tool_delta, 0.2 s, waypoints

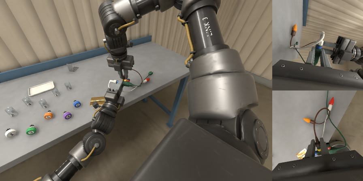R -62 365 518, 6 98 21, 96 0 -29, 17. L -73 380 475, 28 -23 93, -6 -97 -22, 18. Camera 487, 0 67 74, 100 0 0

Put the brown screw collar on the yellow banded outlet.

R498500500500499500483 L500500502500500500482
